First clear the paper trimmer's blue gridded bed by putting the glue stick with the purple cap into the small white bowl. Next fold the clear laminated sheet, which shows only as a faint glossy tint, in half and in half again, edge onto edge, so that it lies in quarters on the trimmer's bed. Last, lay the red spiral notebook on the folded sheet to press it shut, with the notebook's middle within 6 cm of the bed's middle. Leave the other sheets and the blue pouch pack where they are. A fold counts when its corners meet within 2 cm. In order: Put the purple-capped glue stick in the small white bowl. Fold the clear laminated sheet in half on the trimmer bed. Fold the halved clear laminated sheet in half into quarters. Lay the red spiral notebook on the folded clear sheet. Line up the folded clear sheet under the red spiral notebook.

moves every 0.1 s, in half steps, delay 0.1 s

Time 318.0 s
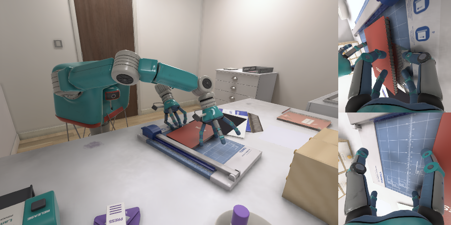C521 R549581396532588464512534593126t500427623i572500623m500573623r427500623e463516402 L512585437537570439414551505049t500530623i532500623m500468624r469500623e497549541

L499502483499482498500t500503501
Rm500500501 L499502483500482500500
L499502483500482500500r498500501
L500502484500482500500
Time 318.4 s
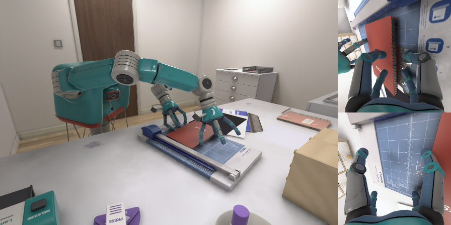C521 R549581396532588464512534593126t500427623i572500623m500573623r427500623e463516402 L512585433546570444414551494049t500531623i532500623m500468624r469500623e494549534

L500502484500484500500r497500501
L499502490500490500500t500503501
Ri501500500m500500499
Lt500504501
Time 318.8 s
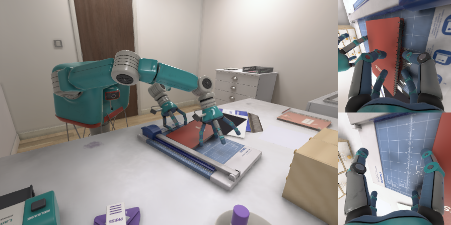C521 R549581396532588464512534593126t500427623i572500623m500573624r427500623e463516402 L512585431550570448415551487049t500531623i532500623m500468624r469500623e493549530

Ri501500501 Lt500504500
L499500498r496500501
L497494500
Ri499500500 L496484501
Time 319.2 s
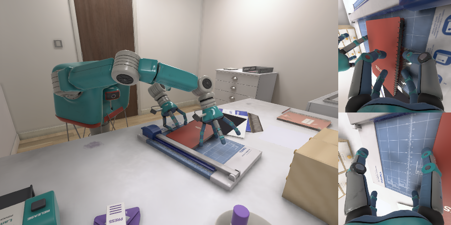C521 R549581395532588464512534593126t500427623i574500623m500572623r427500623e463516402 L512585431550570448415551487051t500532623i532500623m500468624r469500623e493549530

L495474504t500503501r496500501
L494468505
R497496500 L492464506t500500501
L492464506t500498499
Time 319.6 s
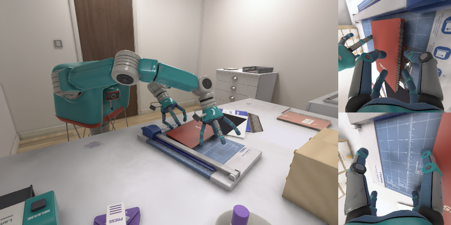C521 R549581396532588464512534593126t500427623i573500623m500573623r427500623e463516402 L511579432550570448415551487053t500535624i532500623m500468624r466500624e494546531

L495474504t500497499r501500499
Lr502500499
hold
hold
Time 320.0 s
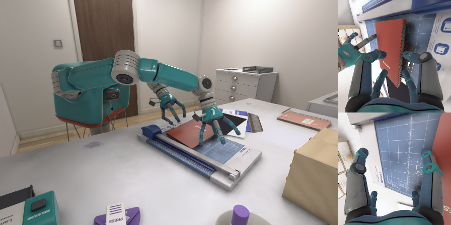C521 R549581395532588464512534593126t500427623i573500623m500573623r427500623e463516402 L511576433550570448415551487051t500532623i532500623m500468624r467500623e494544531

Lr501500500
L498506501500502500500
L501520502500508500500
L503526503500508500500
L501524504
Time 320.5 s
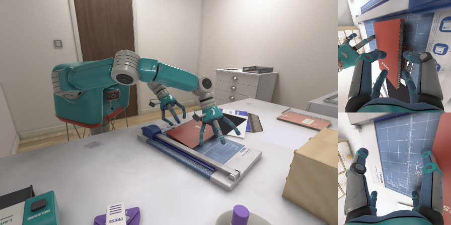C521 R549581395532588464512534593126t500427623i573500623m500573623r427500623e463516402 L511579433548570447415551490051t500532623i532500623m500468624r468500623e494546533

L498520501
L500522500
L502520499
L502512496500498500500
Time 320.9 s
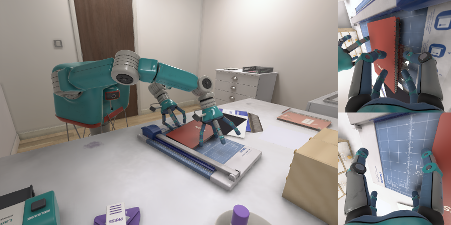C521 R549581395532588464512534593126t500427623i573500623m500573623r427500623e463516402 L511584433547570446414551491051t500532623i532500623m500468624r469500623e494549533

L502504493500496500500
L505502490500494500500
L508502491500492500500
L508502491500492500500
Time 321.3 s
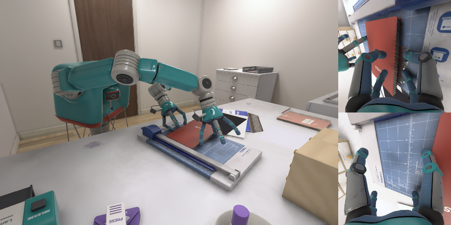C521 R549581395532588464512534593126t500427623i573500623m500573623r427500623e463516402 L512585432549570448415551488050t500532623i532500623m500468624r469500623e493549530

L506502492t500500501
Lr499500501
hold
hold
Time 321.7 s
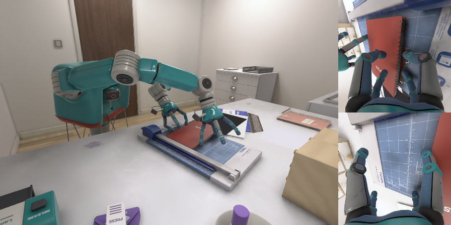C521 R549581395532588464512534593126t500427623i572500624m500572623r427500623e463516402 L513585431550570449415551486050t500531623i532500623m500468624r468500623e492549529

hold
Rm500500501 L501494502
L498484504
L494472508499500498500
L490464513499502498500
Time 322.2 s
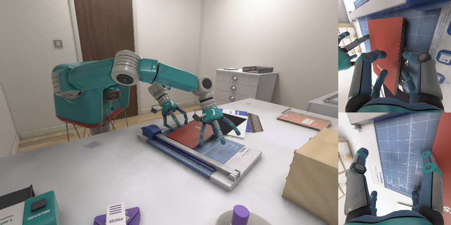C521 R549581396532588464512534593126t500427623i572500623m500573624r427500623e463516402 L513582432550570449415551485050t500532624i532500623m500468624r469500623e493547530

L489462515e507488512
Rm500500499 L490466513500504500500r499500500e506492510
L492478509
hold
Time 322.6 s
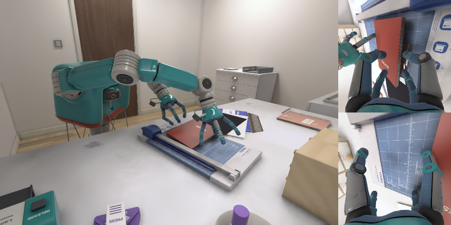C521 R549581396532588464512534593126t500427623i572500623m500572624r427500623e463516402 L511576434549570448415551487050t500532624i532500623m500468624r468500624e494545533

hold
hold
R506494492 L497482505t500507500i507500500m500493500r493500500
R514486486 L492464512t500516500i516500500m500485500r485500500
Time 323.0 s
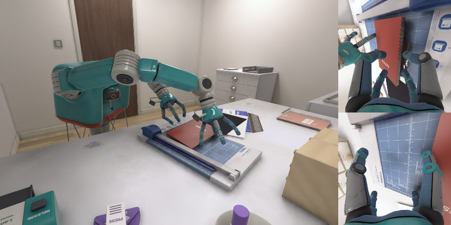C521 R549581395532588464512534593126t500427623i573500623m500573623r427500623e463516402 L511574435549570448415551487052t500533624i533500624m500467624r467500624e495544533

R512462487 L492450522t500516500i517500500m500484500r484500500
R504436492 L497444531t500511499
R489418491 L505442543t500505499
R473414483 L512444555
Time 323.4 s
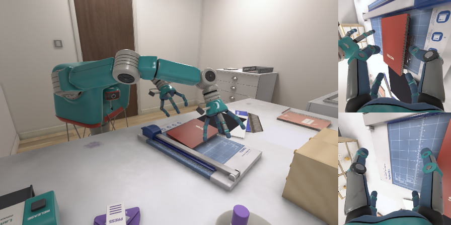C521 R550569392532588464512534593126t500427623i573500623m500573623r427500623e462512403 L510563441549570448415551487083t500548623i548500624m500452624r452500624e497538539

R451418476 L519444560
R433424470 L520446561
R425428467 L519448560
R426432468 L519452557
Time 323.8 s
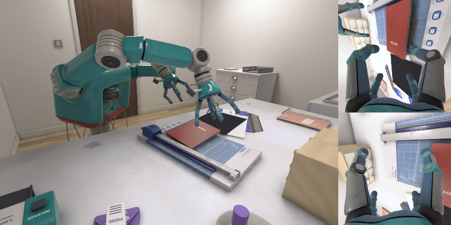C521 R538552386532587464512534593126t500427623i573500623m500573623r427500623e450498391 L515552455549569448415551487084t500549623i549500624m500452624r451500624e500532551

R438444473e442454465 L516460547
R455458481 L510470533
R477476491 L504484517e501500510
R492490496
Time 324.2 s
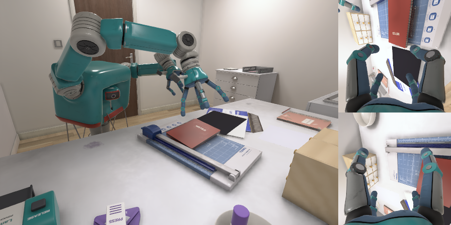C521 R528543382532588464512534593126t500427623i573500623m500573623r427500623e440491385 L517545462549570448415551487084t500549623i549500624m500451624r451500624e501530558

hold
hold
hold
hold
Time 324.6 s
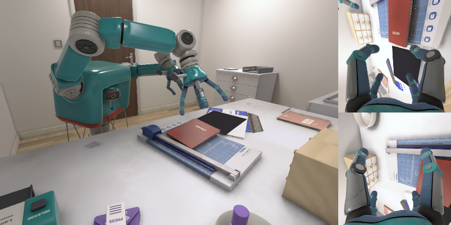C521 R528543381532588464512534593126t500427623i573500623m500573623r427500623e440490385 L517546462549570448415551487084t500549623i549500624m500451624r451500624e501530558

hold
hold
hold
hold
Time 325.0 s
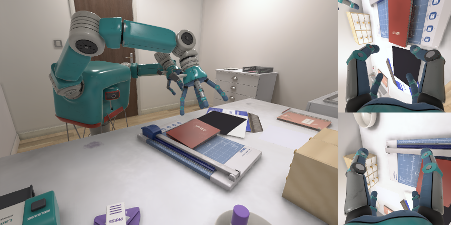C521 R528543381532588464512534593126t500427623i573500623m500573623r427500623e440491385 L517546462549570448415551487084t500549623i549500624m500451624r451500624e501530558

hold
hold
hold
hold
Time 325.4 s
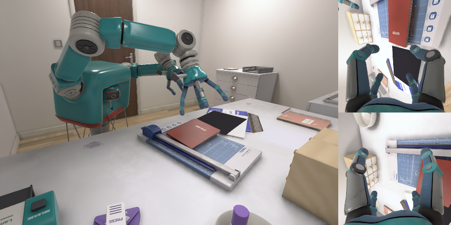C521 R528543381532588464512534593126t500427623i573500623m500573623r427500623e440491385 L517546462549570448415551487084t500549623i549500624m500451624r451500624e501530558

done
